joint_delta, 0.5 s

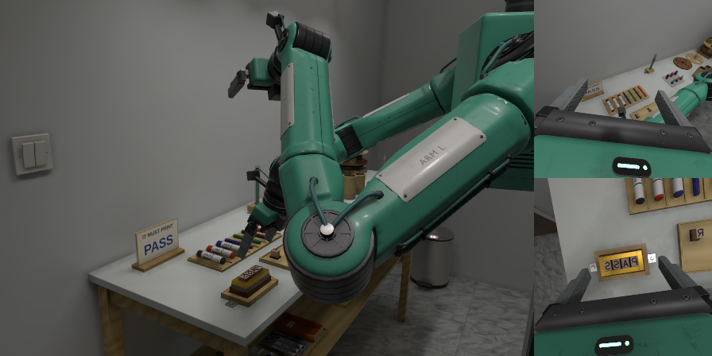R joints 60 10 -87 93 -145 92 96, 573 46 974, 41 -10 -91, -25 -97 0, 110. L joints 49 37 -32 131 -124 69 16, 555 82 1336, 62 -68 -39, -76 -65 -6, 110. Torso joints 815. Camera 263 947 1377, 29 -93 -24, -95 -30 1

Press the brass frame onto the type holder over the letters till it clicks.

R525541485608530548551500 L499500500500499499500500
